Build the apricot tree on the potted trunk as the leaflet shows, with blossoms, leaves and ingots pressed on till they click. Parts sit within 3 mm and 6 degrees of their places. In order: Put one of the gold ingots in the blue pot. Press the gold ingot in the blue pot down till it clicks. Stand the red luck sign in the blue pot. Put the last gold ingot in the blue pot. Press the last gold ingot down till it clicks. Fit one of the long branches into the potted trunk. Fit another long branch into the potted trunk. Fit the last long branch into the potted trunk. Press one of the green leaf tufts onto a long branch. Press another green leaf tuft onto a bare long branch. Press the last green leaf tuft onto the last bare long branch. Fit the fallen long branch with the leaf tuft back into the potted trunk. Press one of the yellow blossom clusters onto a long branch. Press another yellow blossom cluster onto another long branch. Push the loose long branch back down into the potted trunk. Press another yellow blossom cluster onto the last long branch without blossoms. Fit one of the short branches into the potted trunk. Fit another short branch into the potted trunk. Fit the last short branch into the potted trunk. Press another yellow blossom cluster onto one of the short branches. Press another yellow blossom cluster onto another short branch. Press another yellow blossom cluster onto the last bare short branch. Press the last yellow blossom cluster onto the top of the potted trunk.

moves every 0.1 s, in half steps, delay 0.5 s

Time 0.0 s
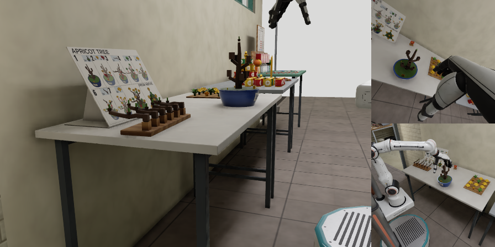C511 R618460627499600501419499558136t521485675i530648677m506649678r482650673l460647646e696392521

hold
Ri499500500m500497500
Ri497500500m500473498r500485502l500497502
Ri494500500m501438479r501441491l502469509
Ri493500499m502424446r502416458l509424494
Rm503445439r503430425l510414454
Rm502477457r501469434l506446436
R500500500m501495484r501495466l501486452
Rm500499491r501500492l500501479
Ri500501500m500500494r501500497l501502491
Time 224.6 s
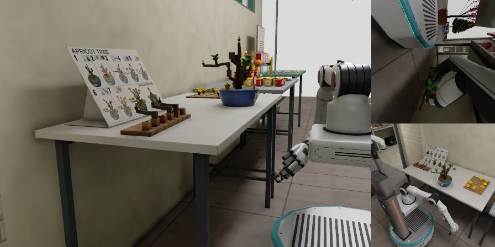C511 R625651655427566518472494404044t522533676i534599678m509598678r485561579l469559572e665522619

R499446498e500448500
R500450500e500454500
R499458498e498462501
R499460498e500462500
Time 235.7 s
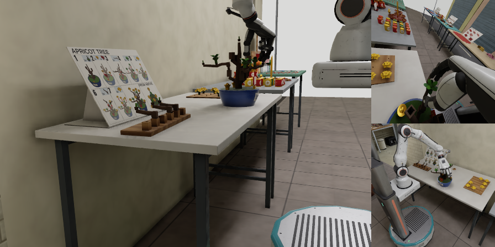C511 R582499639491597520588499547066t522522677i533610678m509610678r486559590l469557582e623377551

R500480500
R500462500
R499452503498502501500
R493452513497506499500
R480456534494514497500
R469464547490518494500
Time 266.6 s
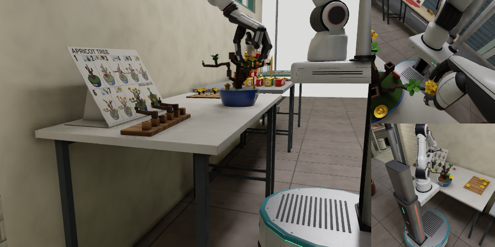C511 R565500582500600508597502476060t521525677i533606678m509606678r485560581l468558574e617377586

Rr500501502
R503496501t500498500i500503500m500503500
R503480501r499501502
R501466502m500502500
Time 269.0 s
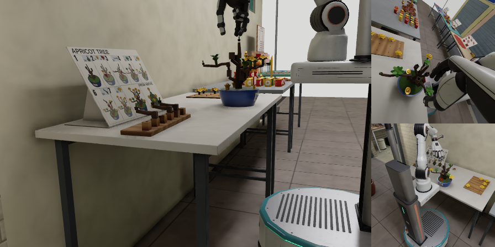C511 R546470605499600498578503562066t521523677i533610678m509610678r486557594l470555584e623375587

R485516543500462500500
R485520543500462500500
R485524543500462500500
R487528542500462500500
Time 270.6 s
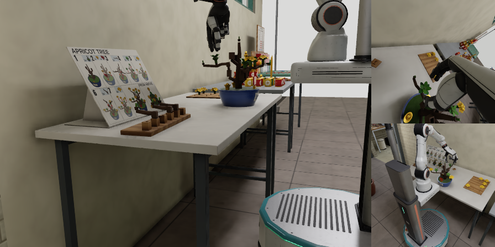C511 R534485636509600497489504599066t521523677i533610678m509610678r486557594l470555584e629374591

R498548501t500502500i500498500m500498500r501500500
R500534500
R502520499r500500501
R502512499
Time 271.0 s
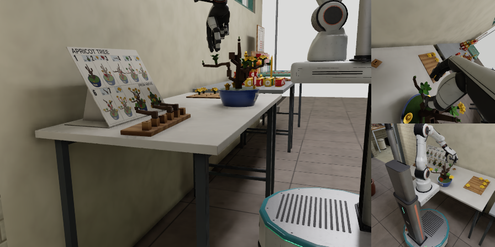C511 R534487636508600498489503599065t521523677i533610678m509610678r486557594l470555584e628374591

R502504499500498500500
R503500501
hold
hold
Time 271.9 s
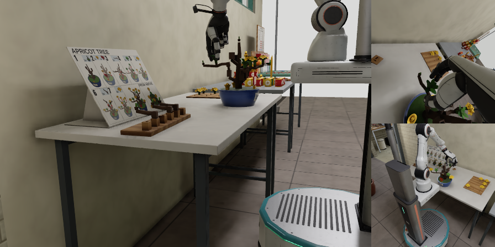C511 R534496636509600498488503599061t521526677i533608678m509608678r486557594l470555584e623375592

Rt500499500i500495500m500495500
Rt500501500i500499500m500499500
Rt500507498i500498499m500498499r500501498
Rt501514498i500496499m500497499r500500496l501501497
Rt501517497i499494499m500494498r500500496l501501496
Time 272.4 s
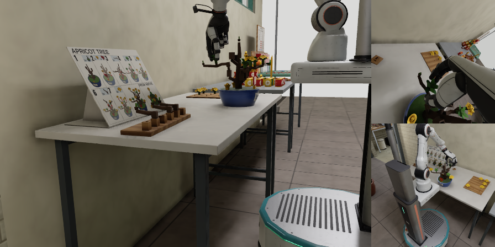C511 R534496636509600498488503599050t522530677i533601678m509601678r486557594l470555584e623375592

Rt501515497i499493499r500500496
Rt501515497i499492498m500492497r500500496l501501496
Rr500500496
Rr500501496l500501497
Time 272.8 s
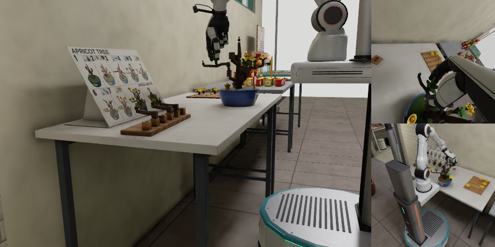C511 R534496636509600498488503599047t521531676i534599678m509599678r486557593l470555584e623375592

Rr500501496l500501497
hold
Rr500501496l500501497
hold
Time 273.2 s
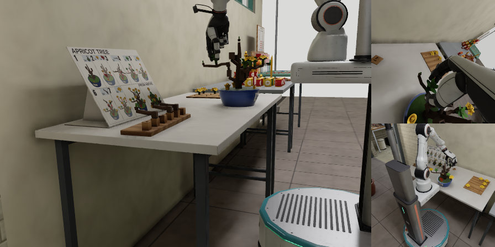C511 R534496636509600498488503599045t522533676i534599678m509599678r486557587l470557578e623375592

hold
R504496500502500503500t502521495i499490498m499490497r499502498l500501499
R509494500502500508500t502522495i499489498m499489497l500501499
R512492498502500512500t502523495
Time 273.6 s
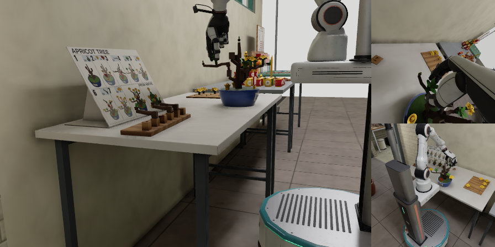C511 R534496636509600498489503599045t522533676i534599678m509599677r486558583l470558575e623375592

R513490499503500514500r500502499
R514490497503500514500
R514492497502500515500
R511494499501500511500
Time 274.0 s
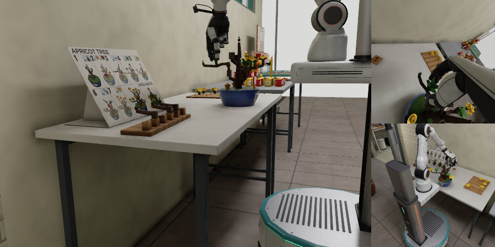C511 R534496636507600498489503599045t522533676i534599678m509599677r486559580l469559573e625375592

R507496501501500506500
hold
hold
R502500499
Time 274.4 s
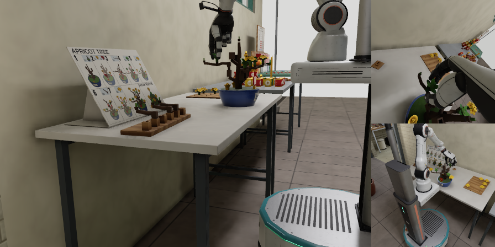C511 R536494635496600500488499599045t522533676i534599678m509599678r486561579l469560573e634373590

R502504499501500502500
R503508498502500503500
R504510500
R503510501
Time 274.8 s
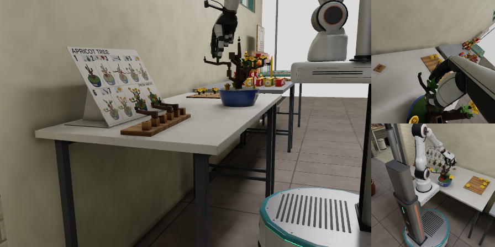C511 R537493635492600501488498599045t522533676i534599678m509599678r486561579l469560573e636373590

R499510503499500498500
R497510504497500495500
R498506501
R500502500
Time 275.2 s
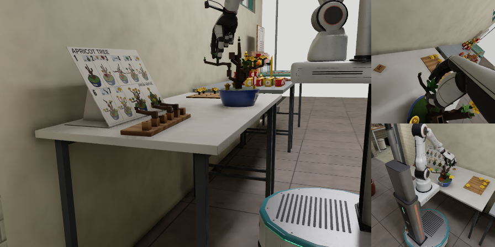C511 R537495635490600502488497599045t522533676i534599678m509599678r486561579l469560573e635373590

hold
hold
Rt501516497i499492499m500492498
Rt500505499i500498499m500498499
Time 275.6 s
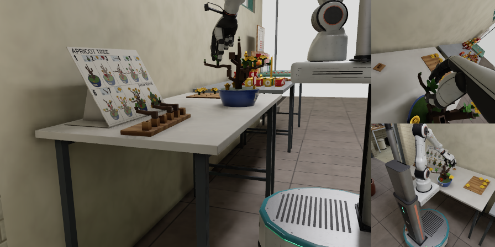C511 R536497636493600501488499599045t522533676i534599678m509599678r486561579l469560573e632373590

Rt500499500i500501500m500501500
Rt500499500i500501500m500501500
Rt500498500i500502500m500502500
Rt500498500i500502500m500502500
Rt500494500i500506500m500506500r500499502l500499502
Ri500507500m500506500r500498506l501497504
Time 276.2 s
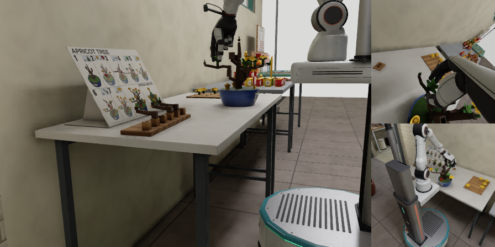C511 R536497635493600501488499599048t522531677i534600678m509600678r486561579l469560573e632373590

Rm500505500r500495507l501497508
Rr500498508l500499505
Rl500500504
Rr500501505l500500502
Rr500500503l501500502
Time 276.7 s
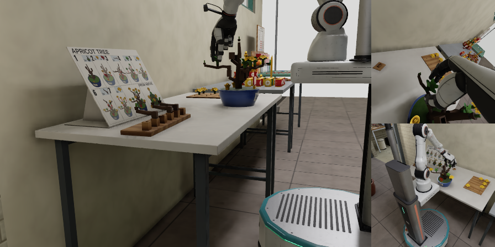C511 R536497635493600501488499599056t521527677i534605678m509605678r486561581l469559574e632373590

Rr500500503l501500502
Rr500499502l501500502
Rl500499502
hold
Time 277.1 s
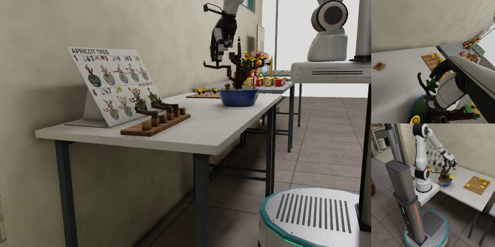C511 R536497635493600501488499599062t521525677i534608678m509608678r486558589l469557580e632373590

R503494501t500497500i499503500m500503500l500499501
R503480501t500496500i499504500m500504500
R501462502m500504500l501500501
R500448509
R504444523500502500500
R505456554499506498500
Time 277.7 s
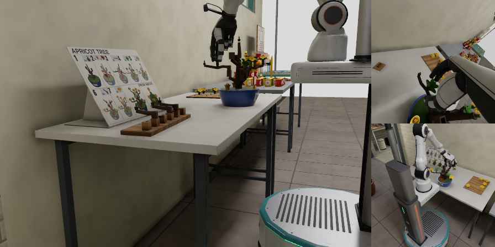C511 R536497635493600501488499599063t522524677i534608678m509608678r486557594l469556584e633373590

R506472584499510498500
R509498601500512500500
R511518604500512500500
R512530603500510500500
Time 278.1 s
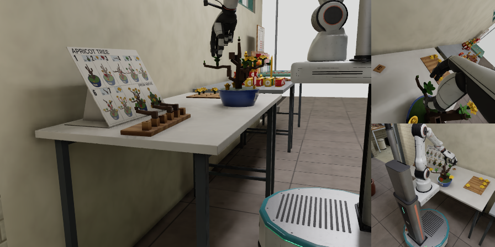C511 R537487638492600501489498599070t521521677i533612678m509613678r486557594l470556585e639373590

R511536604503510501500
R510538603503510501500
R509540601503508501500
R509544598504506503500
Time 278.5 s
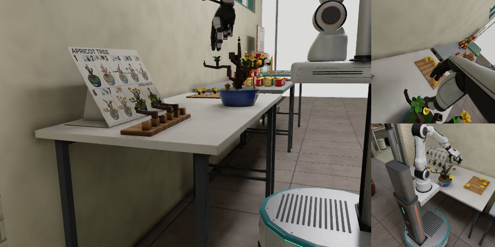C511 R538485655493600500495500600071t521521677i533612678m509613678r486557594l470556585e634373593

R508548596504506503500
R507550597
R504552597504504500500
R505554594504504500500
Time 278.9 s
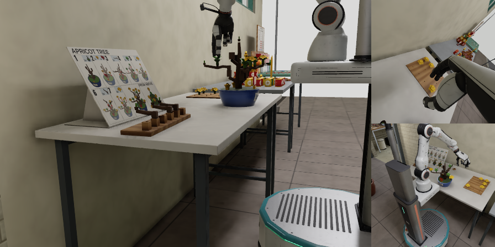C511 R540493678494600499502501600071t521521677i533612678m509613678r486557594l470556585e623376602

R504554592504504503500
R504556592504504503500
R504556592
R504556589
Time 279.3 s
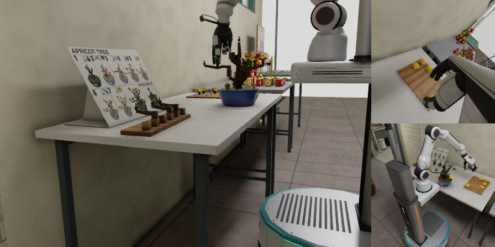C511 R541503700493600499506502600071t521521677i533612678m509613678r486557594l470556585e614383615

R504556589504504503500
R503556588
R502552581
R504536560
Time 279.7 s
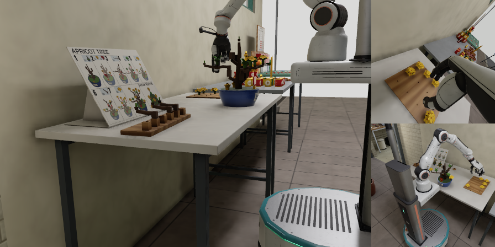C511 R541516721494600499508501600071t521521677i533612678m509613678r486557594l470556585e606393630

R503522537
R499508514
hold
hold
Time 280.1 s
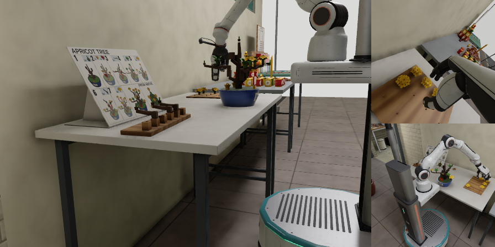C511 R542528741493600499510502600071t521521677i533612678m509613678r486557594l470556585e602407643

R501498497
hold
hold
R500498496
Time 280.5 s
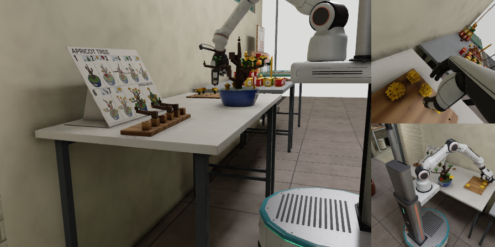C511 R542533748493600500510501600071t521521677i533612678m509613678r486557594l470556585e601411647

hold
hold
R501500497t500502500m500499500
R501514497t500506500i500495500m500495500
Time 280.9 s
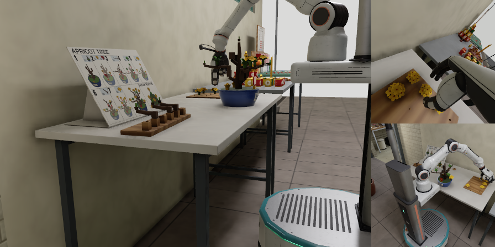C511 R542533748493600501510500600071t521521677i533612678m509613678r486557594l470556585e601411647

R501530497
R501534497t500505500i500495500m500495500
R499528498t500504500i500495500m500495500
R501520497t500504500i500495500m500495500
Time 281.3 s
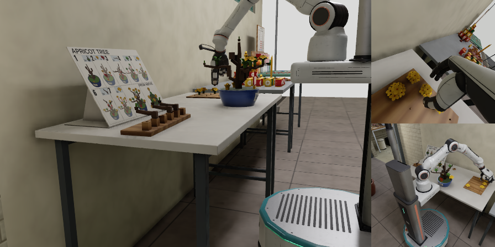C511 R542533748493600501510500600070t521521677i533612678m509613678r486557594l470556585e601411646

R502516499t500504500i500495500m500495500
R502508499t500504500i500495500m500495500
R502506499500502500500t500504500i500495500m500495500
Rt500499500i500495500m500499500
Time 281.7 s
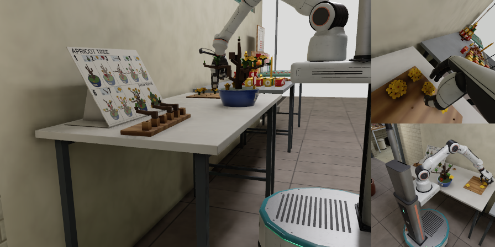C511 R542540748493600500510500600057t522527677i533606678m509606678r486557594l470556585e600415648

Rt500503499i500499499m500499499l500500499
R501498497t500509498i500498499m500497499r500501497l500500497
Rt501514497i500496499m500495498r500500496l501500496
Rr500500496l501501496
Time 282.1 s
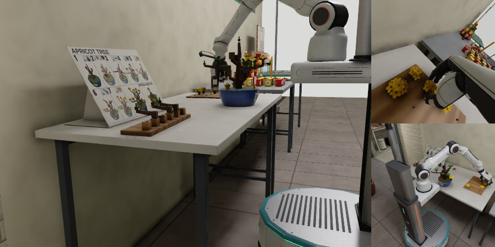C511 R542543748493600501510500599048t522531677i533600678m509600678r486557594l470556585e599416649

Rt501512498i499494499m500494498r500500496l501501496
R501494497t501514498i499492499m500492498r500500496l501501497
R501480497t502523495i498488497m500488496r500501496l500501497
R501462497t502526494i498487497m500487496r499501496l500501497
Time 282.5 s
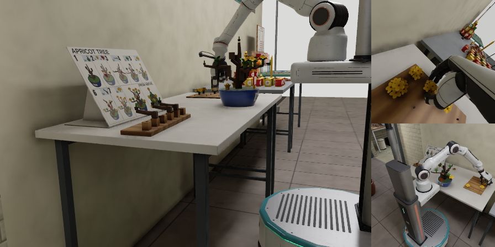C511 R542543748493600501511500599046t522532676i534600678m509600678r486557591l470556582e599417649

R497446486500498500500t502527493i498486497m500486496r499501496l500501497
R493434467500494500500r499501496l500501497
R488430442499492498500r500501497l500501497
R484430422499490498500r500502498
